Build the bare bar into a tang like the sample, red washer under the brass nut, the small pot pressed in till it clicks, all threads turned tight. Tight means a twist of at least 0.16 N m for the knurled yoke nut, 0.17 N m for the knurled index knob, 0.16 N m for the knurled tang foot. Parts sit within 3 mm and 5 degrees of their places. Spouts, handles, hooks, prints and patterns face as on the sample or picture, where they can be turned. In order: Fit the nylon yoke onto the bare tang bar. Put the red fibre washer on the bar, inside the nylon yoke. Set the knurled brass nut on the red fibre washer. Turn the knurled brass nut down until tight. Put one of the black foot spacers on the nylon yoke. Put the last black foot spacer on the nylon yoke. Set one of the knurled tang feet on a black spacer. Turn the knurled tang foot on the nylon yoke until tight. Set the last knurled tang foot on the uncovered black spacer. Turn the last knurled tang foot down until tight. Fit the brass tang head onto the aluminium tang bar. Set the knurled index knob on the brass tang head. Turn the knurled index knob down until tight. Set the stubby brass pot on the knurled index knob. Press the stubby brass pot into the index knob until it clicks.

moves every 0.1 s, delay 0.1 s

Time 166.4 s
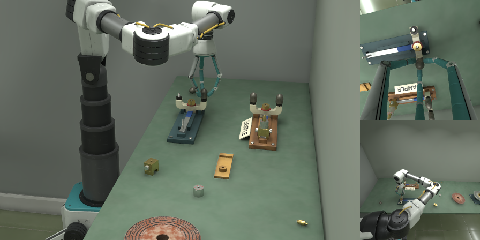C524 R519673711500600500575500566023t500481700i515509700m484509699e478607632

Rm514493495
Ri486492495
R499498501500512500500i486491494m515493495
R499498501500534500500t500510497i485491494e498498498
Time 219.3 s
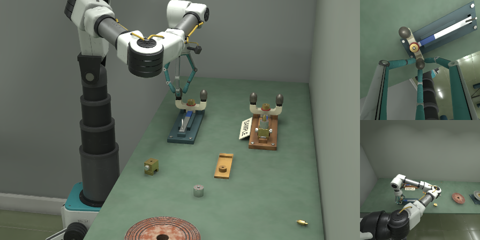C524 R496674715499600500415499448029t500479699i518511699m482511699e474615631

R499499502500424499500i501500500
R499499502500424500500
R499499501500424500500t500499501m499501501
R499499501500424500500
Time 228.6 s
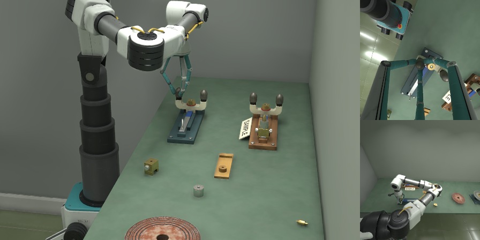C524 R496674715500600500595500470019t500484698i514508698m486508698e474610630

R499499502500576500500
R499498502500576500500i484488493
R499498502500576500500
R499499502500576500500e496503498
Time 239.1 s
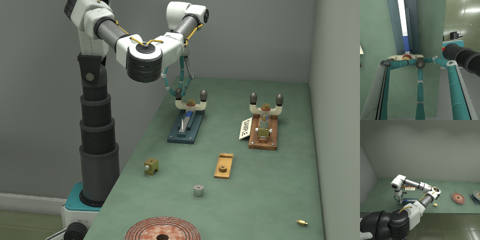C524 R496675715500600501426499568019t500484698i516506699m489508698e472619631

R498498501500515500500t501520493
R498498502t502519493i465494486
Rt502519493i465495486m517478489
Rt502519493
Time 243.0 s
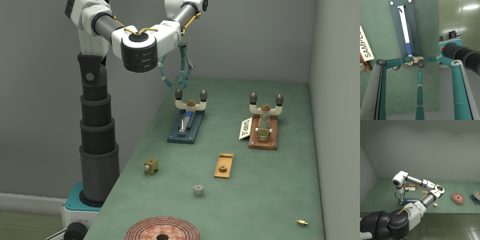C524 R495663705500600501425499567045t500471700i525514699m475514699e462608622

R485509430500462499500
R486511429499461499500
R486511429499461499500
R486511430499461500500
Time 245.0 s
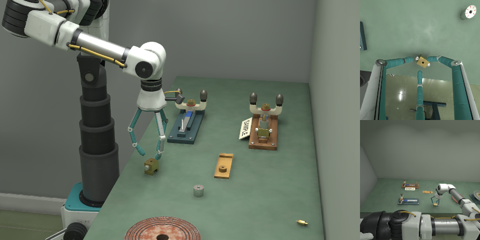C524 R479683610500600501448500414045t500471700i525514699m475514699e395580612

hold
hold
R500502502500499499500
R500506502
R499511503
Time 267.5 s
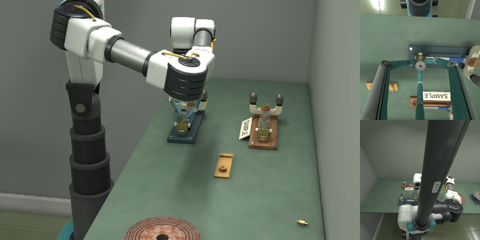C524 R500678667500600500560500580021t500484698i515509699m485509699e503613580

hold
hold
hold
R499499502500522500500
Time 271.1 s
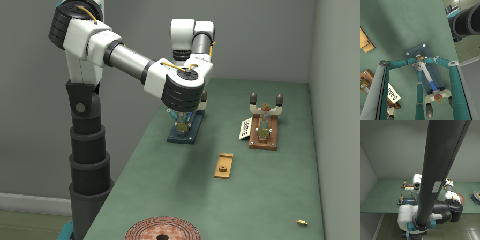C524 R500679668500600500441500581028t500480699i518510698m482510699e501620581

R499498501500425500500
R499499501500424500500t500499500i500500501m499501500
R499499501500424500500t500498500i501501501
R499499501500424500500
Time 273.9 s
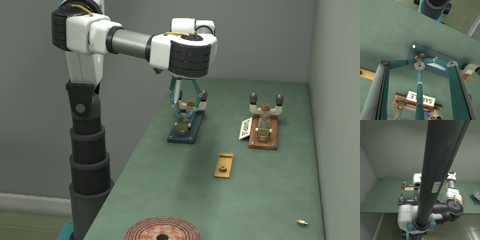C524 R500678668499600500530500595024t500482699i515509699m483509699e505599580

Ri488493496m514494495
R499498502500512500500
R499498502500534500500m514494495
R500498502499556500500
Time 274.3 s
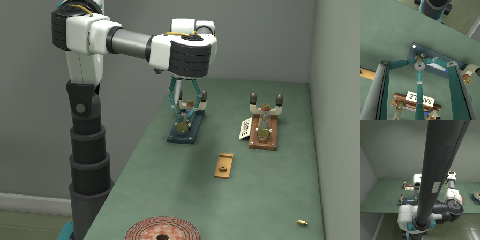C524 R500679668499600500531500595022t500483698i514508699m483508699e505599580

R500498501499569500500
R499498501499573500500e498504497
R499498501500575499500
R499498501500575499500i487496496
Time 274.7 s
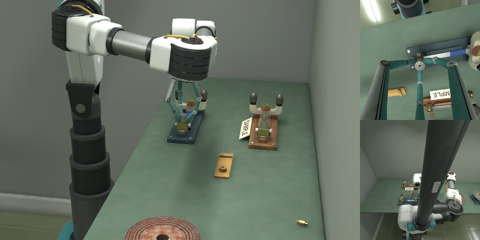C524 R500679668499600500583501556022t500483698i515508699m484509699e505601580

R499498501500576500500
R499498501500576500500
R499499501500576500500m513492495
R499499501500575500500
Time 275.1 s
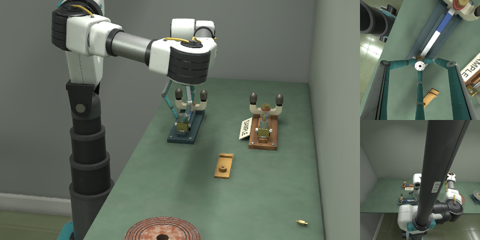C524 R500679668500600500597500477022t500483698i515508699m484509699e505603580

R499498501500575500500e497506497
R499498501500575500500
R498498501500576500500
R498499501500576500500
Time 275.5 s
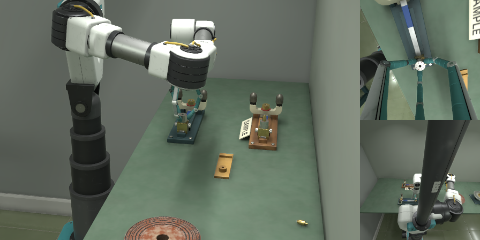C524 R500679668500600501549500413022t500483698i515508699m484509699e504606579

R498498501500576500500
R499498501500576500500
R499498501500576500500t500508498i486496495
R499499501500575500500i485495495m514491495e497508498
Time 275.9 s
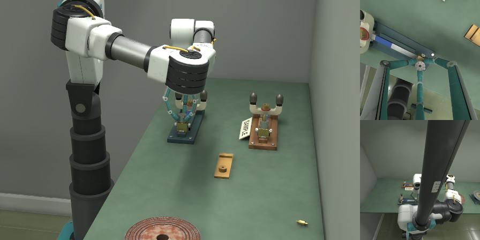C524 R500679668500600501469501405022t500483698i515508699m484509699e503609579

R498499502500575500500i486496495m513492495
R498498502500575500500
R498498502500576500500
R499498502500576500500t500509497i484494494m515491494
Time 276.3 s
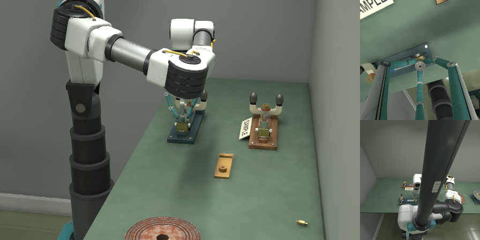C524 R500679668501600500409501459022t500483698i515509699m484509699e503612580

R499499502500576500500t500511496i482493493m517490493
R499499502500576500500t500513496i480492492m519489492
R499498502500575500500t500512496e496511499
R499498502500575500500t500506498i490496497m510494497
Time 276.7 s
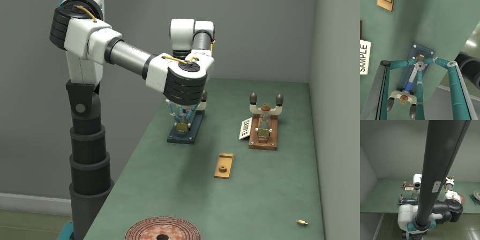C524 R500679667500600500408500540021t500483698i514509698m484508699e502617580

R499498502500575500500t500499500i500500501m500500501
R499498502500551500500t500499500i501501500m499501500
R500499502500507500500t500499500i501501500m499501500
R500499502500465500500t500499500i501502499m498501499
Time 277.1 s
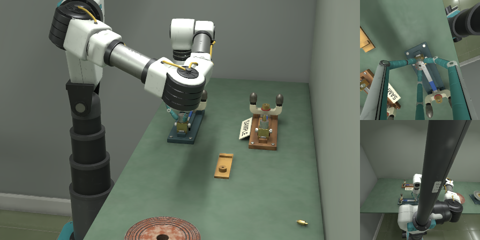C524 R500679668500600500463500593025t500481698i516509699m483509700e501621581

R499499502500439500500t500499500
R499499501500428500500
R499499501500425500500e502484494
R499499501500424500500
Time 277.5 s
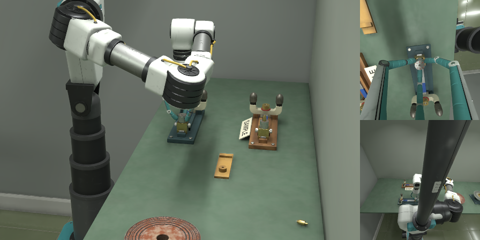C524 R500679668500600500424500565028t500480698i517511698m481510699e502619581

R499499501500424500500
R499499501500424500500
R499499501500424500500
R499499501500424500500
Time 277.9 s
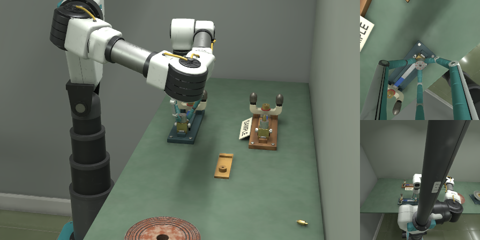C524 R500679668500600500401500488029t500480698i517511698m481510699e503614580

R499499501500424500500
R499499501500424500500i501500500e500487495
R499499500500424500500
R499499501500424500500
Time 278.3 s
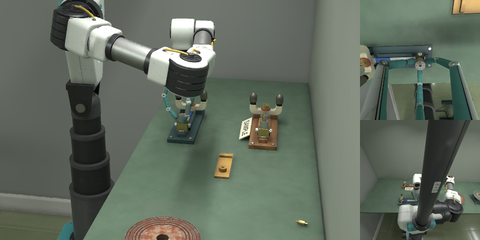C524 R500679668500600500443500418029t500480698i517511698m481510699e504610580

R499499501500424500500t500498501i501500501m499501501
R499499501500424500500i502501501
R499499501501424500500t500498501
R499499501500424500500t500498500
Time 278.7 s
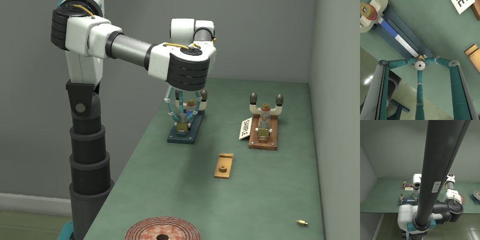C524 R500679668500600500522500402032t500478699i519511699m480511699e504607580

R499499501500425500500
R499499501500425500500e500489497
R499499501500424500500
R500499501500424500500
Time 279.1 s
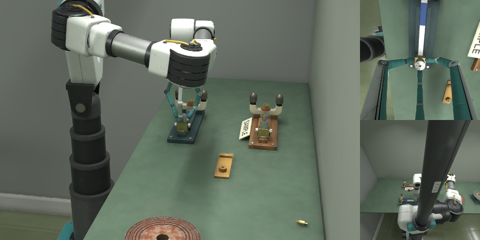C524 R500679668500600500587500450034t500476699i520512699m480511700e505604580

R499499501500424500500
R499499501500424500500
R499499501500424500500
R499499501500424500500t500504500i496498500m504498500
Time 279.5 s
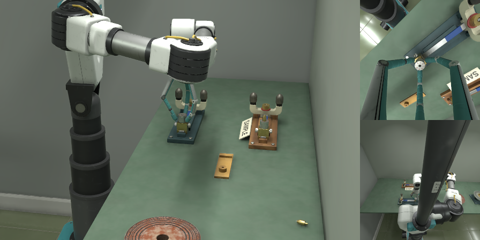C524 R500679668500600500595500531034t500476699i520512699m480511700e505602580

R499499501500424500500e500490500
R499499502500436500500t500504500i496498500m504498500
R499499502500459500500t500501500
R499499501500480500500t500506498i492495497m509495497
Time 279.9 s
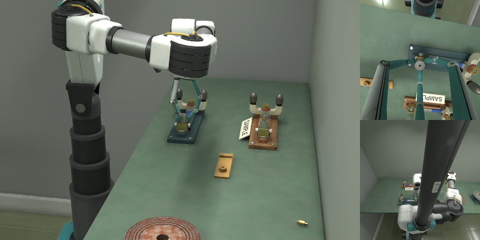C524 R500679668499600500543500590026t500480699i516510699m483510700e505599580

Rt500512496i485490494m517491494
Rt500516494i481488492m521489491
hold
R499498501499504499500t500514496m520489492
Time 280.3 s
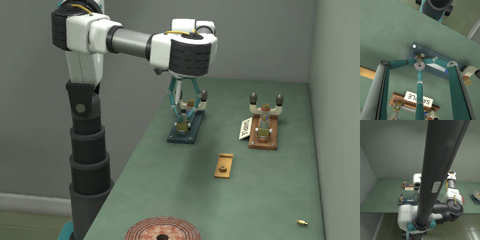C524 R500679668499600500526500597021t500482698i514509699m485508699e505598580

R499498501499523499500
R499498501500545500500t500513496
R499498501500563500500i481491493m519487492
R499498501500572500500
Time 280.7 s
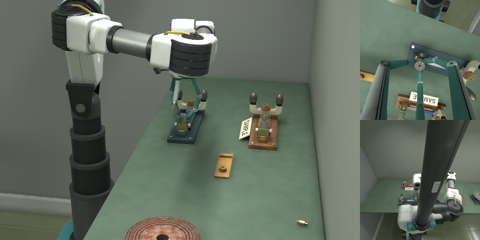C524 R500679668500600500544500590021t500483698i515508699m486509699e505599580

R499498501500575500500
R499498501500576500500
R499498501500576500500
R499498501500576500500e497506497
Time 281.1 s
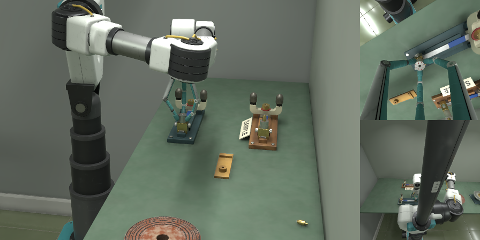C524 R500679668500600500595500531021t500483698i514508699m485509699e505602580

R499498501500576500500
R499498501500576500500
R499498501500576500500
R499498501500576500500i481492493m519487492
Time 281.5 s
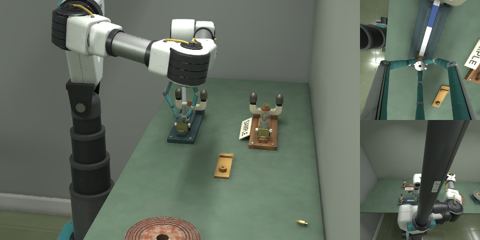C524 R500679668500600501581500442021t500483698i514508699m485509699e504605579

R499498501500576500500e498506499
R499498501500576500500
R498499501500576500500
R498499501500576500500
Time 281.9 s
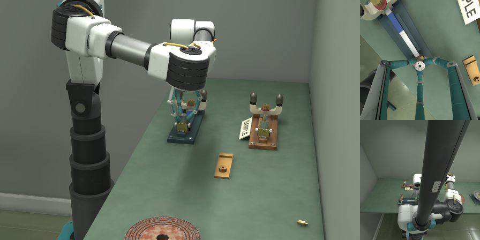C524 R500679668500600501522501402021t500483698i514509699m485509699e504607579

R498498501500576500500
R499498502500576500500
R499498502500576500500
R499499502500576500500
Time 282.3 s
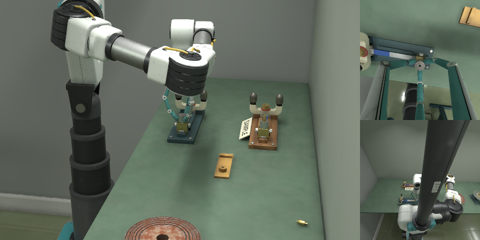C524 R500679668500600500442501418021t500483698i514509699m485509699e503610579

R499499502500576500500e497510499
R499499502500576500500
R499498502500576500500
R499498502500576500500
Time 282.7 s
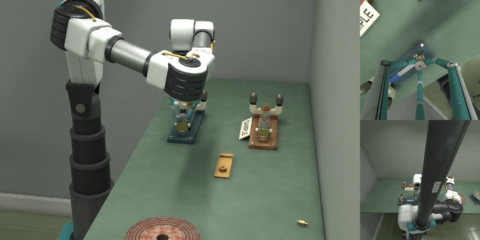C524 R500679668500600500401500488021t500483698i514509699m485509699e503614580

R499499502500576500500i480492493m518486492
R499499502500576500500t500510497i485494495m514489494
R500499502500576500500t500503499i495498498m505497498e495512499
R500499502500569500500t500499500i501500500m500501500
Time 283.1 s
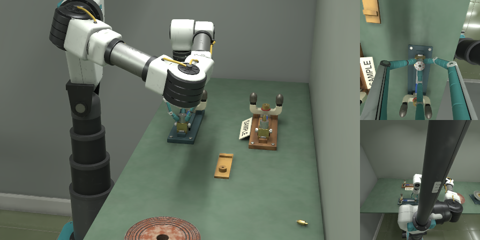C524 R500679668500600500424500565021t500483698i514509699m485508699e502619581

R500499501500530500500t500499500i501501500m499501500
R499499501500485500500t500499500i501501500m498501500
R499499501500449500500t500498500i501502500m498501500
R499499501500432500500
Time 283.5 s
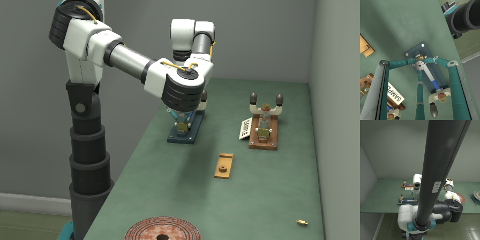C524 R500679668500600500460500592026t500480698i517509699m483510699e501621581

R499499501500426500500m499500500
R499499501500425500500i502501500m498501500
R499499501500424499500t500499500m498501500e502484495
R499499501500424499500t500498501m498501500
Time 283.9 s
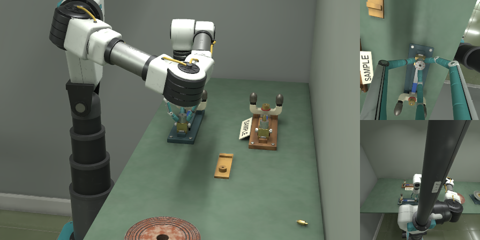C524 R500679668500600500408500539029t500479698i518511699m482511699e502617580

R499499501500424499500i501500501
R499499501500424500500
R499499501500424500500
R499499501500424500500
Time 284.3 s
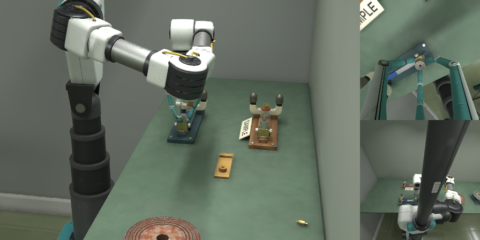C524 R500679668500600500409500458033t500477699i520512700m480512699e503612580

R499499501500424500500
R499499501500424500500
R499499501500424500500e500487497
R499499501500424500500
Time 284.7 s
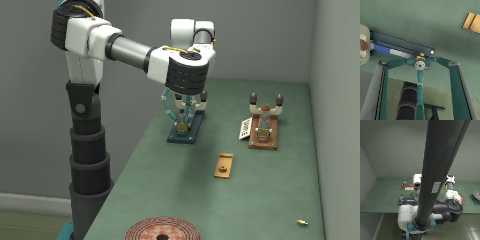C524 R500679668500600500471500404033t500477699i520511700m480512699e504609580

R499499501500424500500
R499499501500424500500
R499499501500424500500
R500499501500424500500
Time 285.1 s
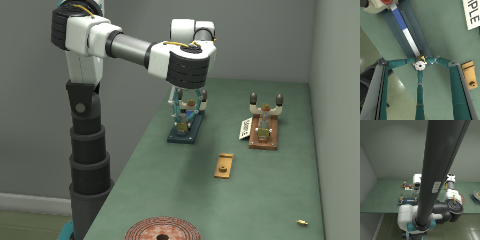C524 R500679668500600500551500414033t500477699i520511700m480512699e504606580

R499499501500424500500
R499499501500425500500
R499499501500425500500e500489497
R499499501500424500500
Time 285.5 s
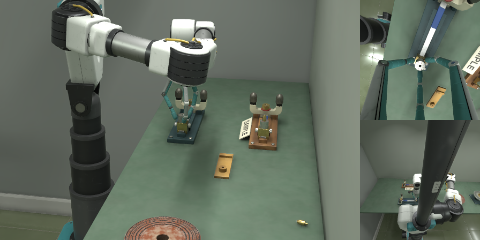C524 R500679668500600500598500480033t500477699i520511700m480512699e505603580

R499499501500424500500
R499499501500424500500t500503500i497498500m502499500
R499499501500424500500t500505500i495497500m504497500
R499499501500428500500t500505500
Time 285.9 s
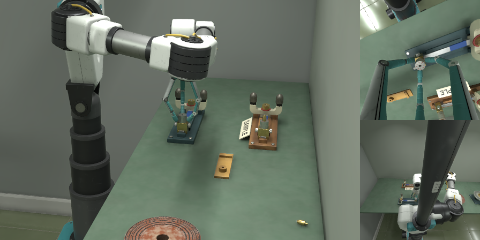C524 R500679668500600500581500559032t500478699i519511700m480512699e505600580

R499499501500447500500t500501500i498499499m501499500
Rt500505498i493495497m506497498
Rt500510496i487491494m513494495
R500499501500496500500t500509497i488492496m512494496
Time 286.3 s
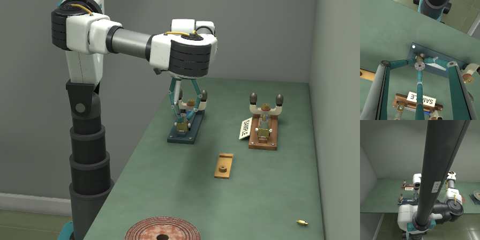C524 R500679668499600500529500596024t500482699i515510699m483509699e505599580

Rt500509497i486491495m513493495
hold
hold
R499498501500523499500
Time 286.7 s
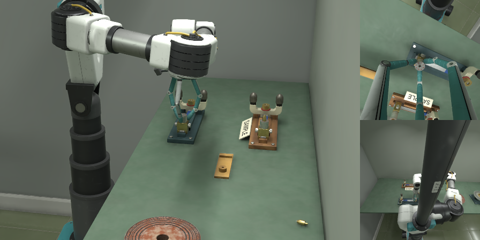C524 R500679668499600500526500597022t500483698i514509699m484508699e505599580

R499498501500546500500e498501498
R499498501500566500500
R499498501500573500500
R499498501499575500500
